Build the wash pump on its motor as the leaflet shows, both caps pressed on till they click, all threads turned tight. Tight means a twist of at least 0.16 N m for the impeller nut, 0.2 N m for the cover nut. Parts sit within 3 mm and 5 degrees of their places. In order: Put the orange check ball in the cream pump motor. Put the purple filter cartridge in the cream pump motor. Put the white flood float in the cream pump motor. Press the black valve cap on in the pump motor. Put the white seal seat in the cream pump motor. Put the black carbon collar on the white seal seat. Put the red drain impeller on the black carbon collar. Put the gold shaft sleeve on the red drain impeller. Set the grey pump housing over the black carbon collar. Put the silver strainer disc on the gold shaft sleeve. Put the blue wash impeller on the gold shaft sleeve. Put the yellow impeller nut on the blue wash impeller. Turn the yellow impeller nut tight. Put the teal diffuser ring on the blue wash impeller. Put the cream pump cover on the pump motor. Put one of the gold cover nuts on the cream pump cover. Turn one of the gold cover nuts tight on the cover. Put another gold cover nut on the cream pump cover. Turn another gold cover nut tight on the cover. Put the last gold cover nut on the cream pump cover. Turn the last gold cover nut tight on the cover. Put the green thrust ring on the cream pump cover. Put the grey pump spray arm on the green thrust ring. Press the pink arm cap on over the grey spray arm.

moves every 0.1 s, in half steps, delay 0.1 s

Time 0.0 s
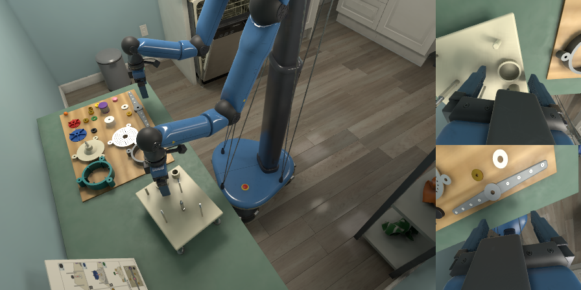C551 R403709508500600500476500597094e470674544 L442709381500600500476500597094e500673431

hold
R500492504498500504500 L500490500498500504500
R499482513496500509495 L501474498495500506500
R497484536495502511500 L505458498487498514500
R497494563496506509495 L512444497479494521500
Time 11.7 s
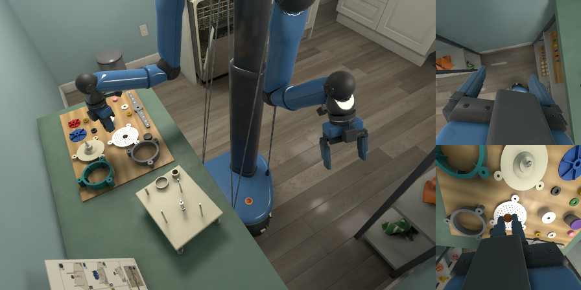C551 R384704439499600501418499558017e443665489 L585667368522588458403515481094e544666447

R599496434498474499500
R599496434499474497500
R598496431501474498500
R598496431500476500500
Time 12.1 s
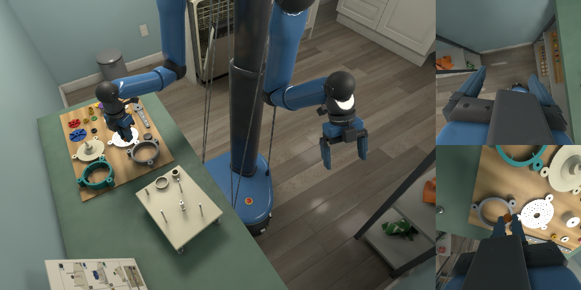C551 R406703424499600501408499540017e448666489 L585667368522588458403515481094e544666447

R600496432498476499500
R600496432499476497500
R598496431499478497500
R598496431499480497500
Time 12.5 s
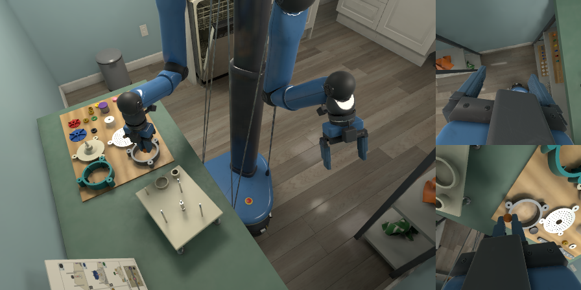C551 R428702409499600500403499524017e450665483 L585667368522588458403515481094e544666447

R595496434499482497500
R589496438500482500500
R575496447500486500500
R561496458498490499500
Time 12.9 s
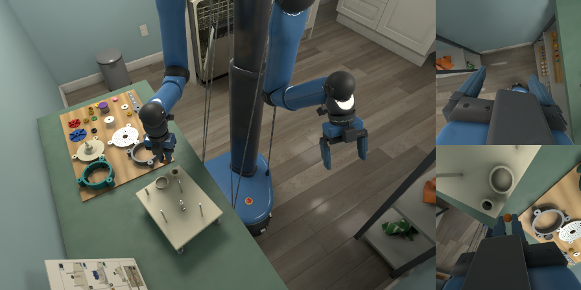C551 R447701396499600501401499511017e452663473 L585667368522588458403515481094e544666447

R539502472
R522508486
R510506493501498498500
hold
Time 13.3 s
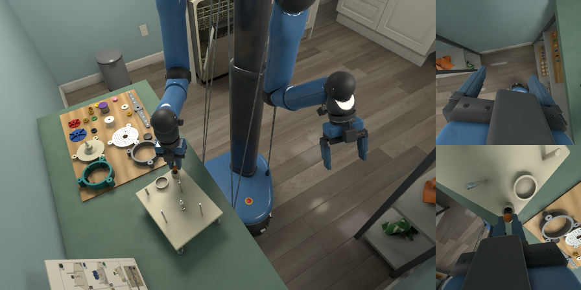C551 R453702392499600500400499509017e454662470 L585667368521588458403515481094e544666447

hold
hold
R500500500
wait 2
R498500499
R495502497
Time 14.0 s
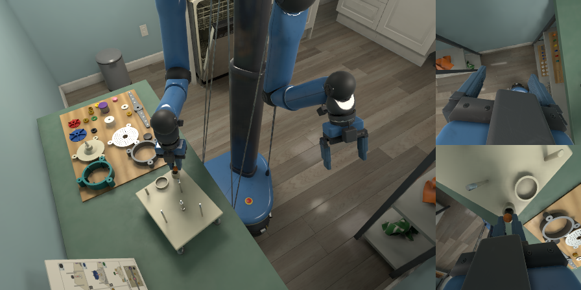C551 R453702392500600500400500508017e454662469 L585667368521588458403515481094e544666447

R495502497
hold
R500502500
R500506500
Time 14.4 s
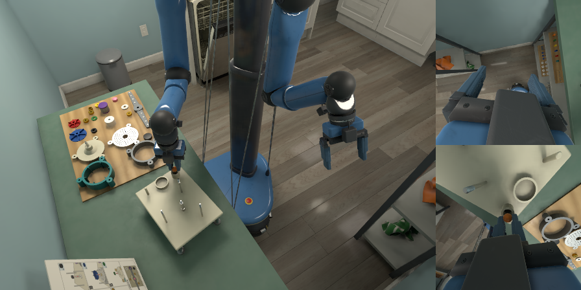C551 R452703391500600500400500508017e454662469 L585667368521588458403515481094e544666447

R500508500
R500508500
R500506500498500499500
hold
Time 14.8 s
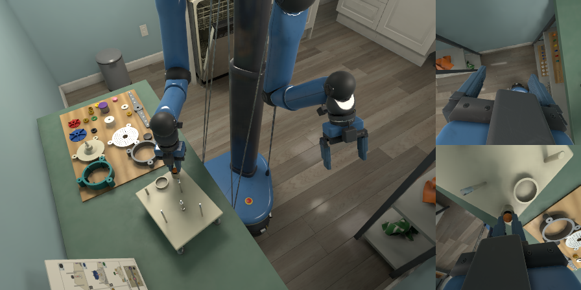C551 R452704391500600500400500508017e453662470 L585667368521588458403515481094e544666447

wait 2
R499500502500500500510
R500500500500500500508
R500500500
hold
